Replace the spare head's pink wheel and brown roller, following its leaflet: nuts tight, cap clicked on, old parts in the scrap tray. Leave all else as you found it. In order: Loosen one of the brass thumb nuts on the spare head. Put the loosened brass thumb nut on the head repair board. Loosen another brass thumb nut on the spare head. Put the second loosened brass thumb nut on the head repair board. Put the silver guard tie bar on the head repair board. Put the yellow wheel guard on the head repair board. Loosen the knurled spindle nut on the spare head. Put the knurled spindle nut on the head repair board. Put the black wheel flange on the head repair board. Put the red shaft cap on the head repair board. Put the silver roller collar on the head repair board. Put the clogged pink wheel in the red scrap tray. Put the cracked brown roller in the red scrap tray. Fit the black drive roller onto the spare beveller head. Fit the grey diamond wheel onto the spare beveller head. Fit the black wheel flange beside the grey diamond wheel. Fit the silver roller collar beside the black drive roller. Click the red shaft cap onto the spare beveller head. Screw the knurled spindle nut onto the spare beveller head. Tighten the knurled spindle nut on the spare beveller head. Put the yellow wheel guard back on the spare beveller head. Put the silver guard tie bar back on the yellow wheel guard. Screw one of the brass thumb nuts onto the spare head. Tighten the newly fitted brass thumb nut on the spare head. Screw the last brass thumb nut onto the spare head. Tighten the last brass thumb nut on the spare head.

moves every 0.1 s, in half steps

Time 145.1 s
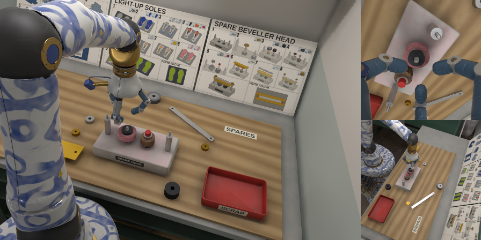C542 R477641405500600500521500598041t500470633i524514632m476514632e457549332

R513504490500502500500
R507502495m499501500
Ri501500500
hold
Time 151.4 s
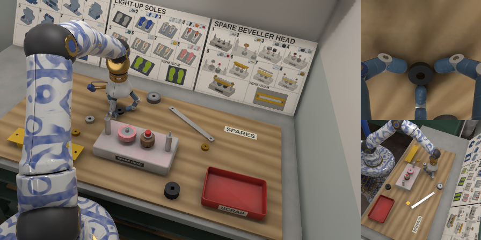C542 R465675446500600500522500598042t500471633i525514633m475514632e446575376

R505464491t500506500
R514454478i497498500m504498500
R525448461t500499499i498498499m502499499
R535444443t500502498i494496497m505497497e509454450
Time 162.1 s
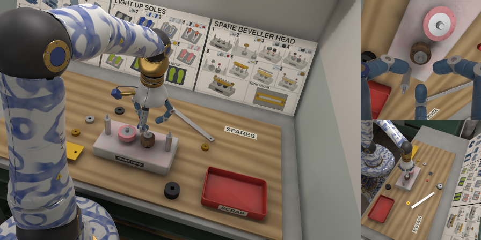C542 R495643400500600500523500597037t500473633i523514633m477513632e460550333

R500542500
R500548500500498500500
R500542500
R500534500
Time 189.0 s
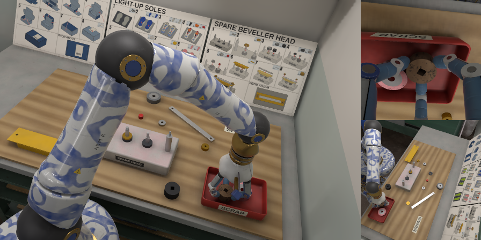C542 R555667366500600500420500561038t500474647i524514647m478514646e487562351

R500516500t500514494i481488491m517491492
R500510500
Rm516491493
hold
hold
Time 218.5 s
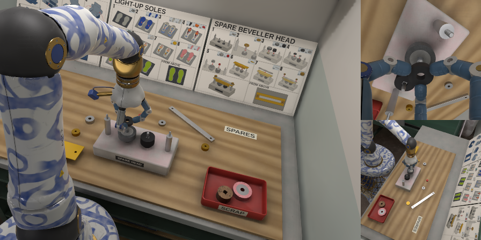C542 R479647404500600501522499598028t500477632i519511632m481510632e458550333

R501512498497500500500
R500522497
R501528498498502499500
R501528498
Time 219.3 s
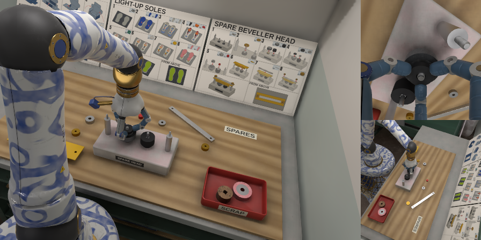C542 R479656404500600499523501597028t500477632i520511632m482511632e457551338

R500508500
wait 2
Rt500505498i492496496m508497496
Rt500502499i497499499m503499499
Rt500499500i501500500m499500500
Rt500498500i501501500m499500500
Rt500498500i502501500m498501500
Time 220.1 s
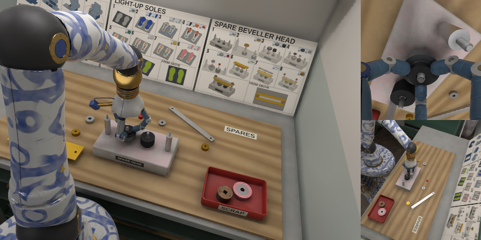C542 R479656404500600499523501597032t500475632i521511632m480511632e457551338

Rt500498500i502501500m498501500
Rt500495500i505503500m494504500
Rt500496500i505504500m493504500
Ri505504500m493504500
Ri504503501m495503501
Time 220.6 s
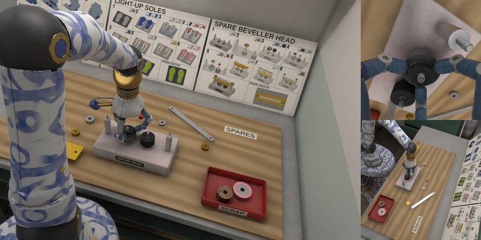C542 R479656404500600499523501597043t500470632i526515632m474515632e457551338

R500498500t500500501m496502501
R500488500m499500501
R502476501i499500501m502498500
R506466505t500503500i496498500m505497500
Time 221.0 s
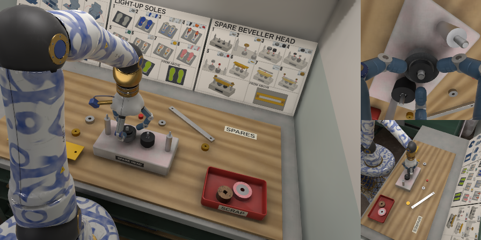C542 R479654404500600499523500597047t500470633i528516633m472516633e457551337

R511466512i496497500
R522476527t500501500i499499500m501500500
R534490543t500504498i497498498m503498498e495514546
R545508558t500501500i498499500m502499500
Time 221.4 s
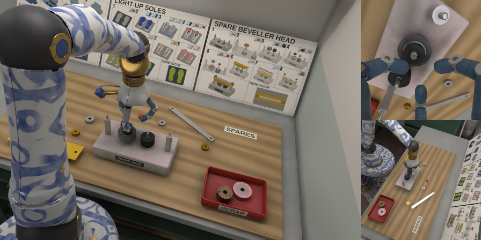C542 R484649409500600499523501597040t500473632i525514632m476514632e457552340

R552522566t500503499i496498498m504498498
R556534567t500505498i493496497m507496497
R558542568t500499501i500500501m500500501
R555546565
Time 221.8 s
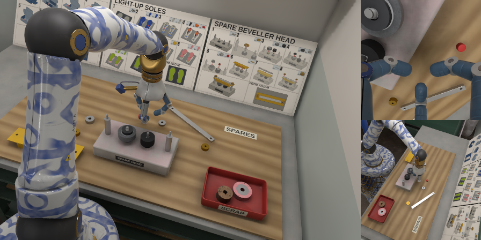C542 R493654421500600498523502597029t500477631i520511630m481511630e460560358

R550548562m496502502
R542548552
R534544540
R523536525
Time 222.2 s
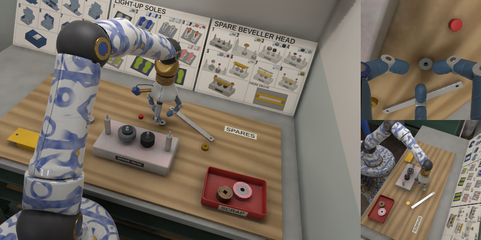C542 R504665434500600498523502597036t500474633i522513633m477513632e465570371

R513528516
R505514507
R502504501
R500500500
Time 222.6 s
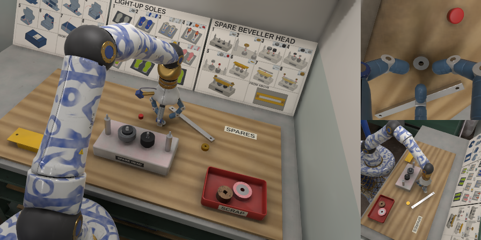C542 R505669436500600499523501597037t500474633i522513633m477513632e466573374

hold
hold
R497510497
R494520498503498500500
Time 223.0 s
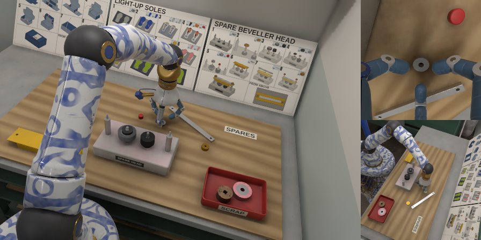C542 R505670436500600499523501597037t500474633i522513633m477513632e466573374

R496524499
R498522499
R498520499
R500518500
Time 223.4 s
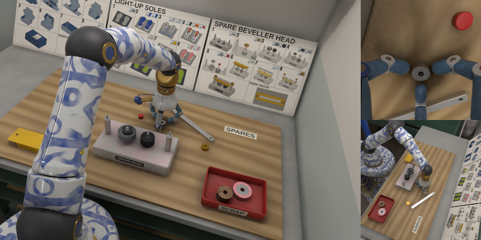C542 R505675436500600500522500598037t500474633i522513633m477513632e467574375

R500510500
hold
hold
Rt500506500i495497500m504498500
hold
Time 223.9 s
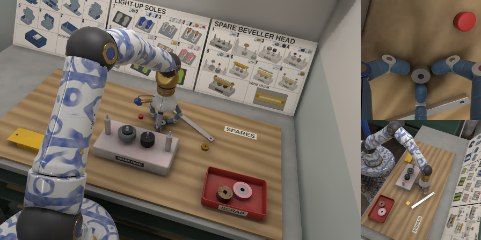C542 R505676436500600500522500598035t500475633i522513633m478513632e467574375

Rm504498500
Rt500504500i495497500m504498500
Ri495497500m504498500
Rt500503500i495497500m504498500
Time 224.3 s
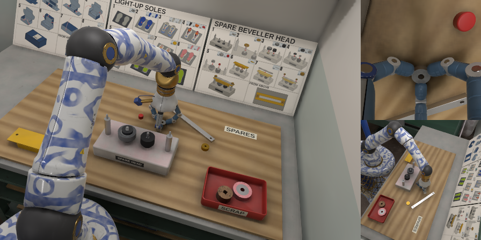C542 R505676436500600500522500598023t500481633i516509633m482510633e467574375

Rt500499499i499499499m501500500
Rt500502497i495497496m504498497
Rt500505495i491495493m508495494
Rt500508495i489494492m511494493
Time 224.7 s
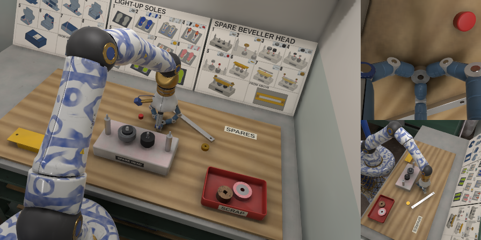C542 R505676436500600500522500598021t500481632i515508632m483509632e467574375

hold
Rt500504499i493496496m506497497
hold
hold
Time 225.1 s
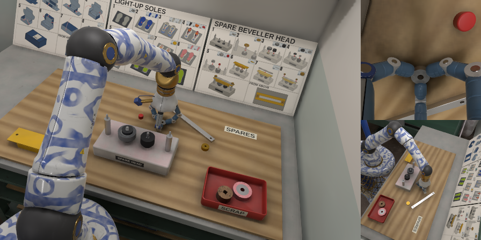C542 R505676436500600500522500598020t500481632i515508632m484509632e467574375

R500484500
R500468497
R496454489
R494442479
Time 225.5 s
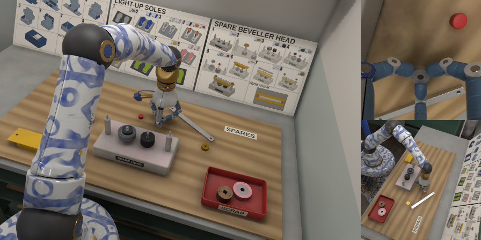C542 R504669435500600501522499598020t500481632i515508632m484509632e466571372

R489434461
R485432444t500505497m507496495e479452442
R481436431t500506497i491496495m508495495e478448431
R477442422t500506496i490495494m509495494e481448421
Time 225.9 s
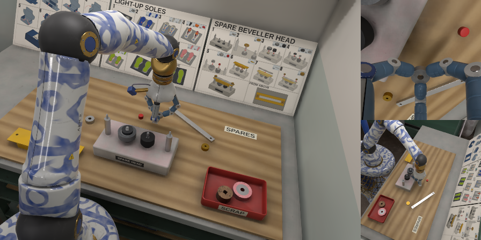C542 R501655423500600501522499598020t500481632i515508632m484509632e462561360

R477452417t500507496m510495494
R477460417
R479470426
R483476437
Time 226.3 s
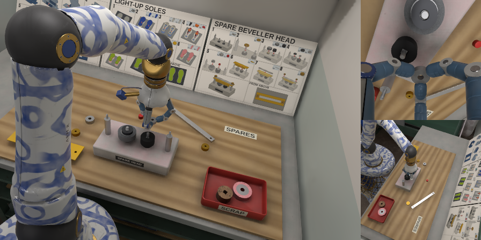C542 R496647406501600502522498598020t500482632i515508632m484509632e460552342

R487484454
R491490468
R494496482t500505498i491495495m508495495
R498498493t500504498i493496496m507496496
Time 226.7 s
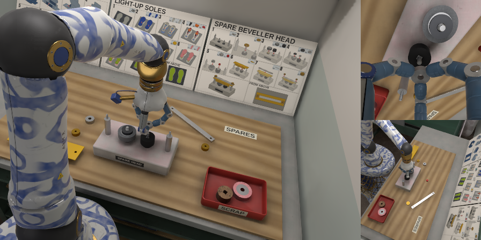C542 R495645400501600501522499598020t500481632i515508632m484509632e460550333

hold
hold
R501514498499500502500
R500526497
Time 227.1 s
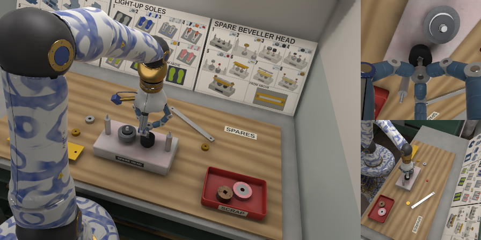C542 R495647400500600500522500598020t500481632i515508632m484509632e460550334

R500528497
R501522498
R501520498
R500516500
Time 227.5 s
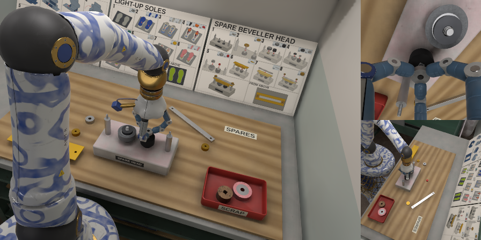C542 R495652400500600500522500598020t500481632i515508632m484509632e460551337

R498510499
Ri492496495
R500500500
Rt500505497i491495494m508495495
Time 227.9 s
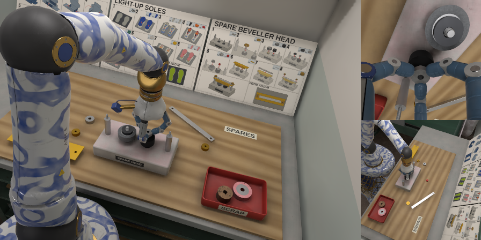C542 R495653400500600500522500598020t500481632i515508632m484509632e460551337

R500500500t500504498i493496495m507496496
R500506500
R501514498
R501516498i493496496
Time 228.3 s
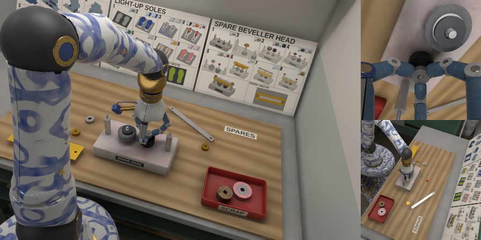C542 R495655400500600500522500598020t500481632i515508632m484509632e460551338

R500514500
R500508500
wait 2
Rt500502499i496498498m504498498
Rt500499500i499500500m501500500
Ri501500500m499500500
Rt500498500i501501500m498501500
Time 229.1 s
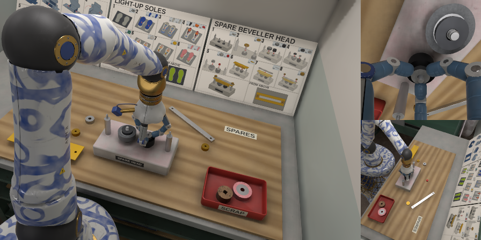C542 R495656400500600500522500598023t500480632i516508633m483509632e460551339

Rt500498500i502501500m498501500
Rt500497500i503502500m498502500
Rt500495500i506504500m496503500
Rt500495500i507505500m497502500
Rt500497500i506505500
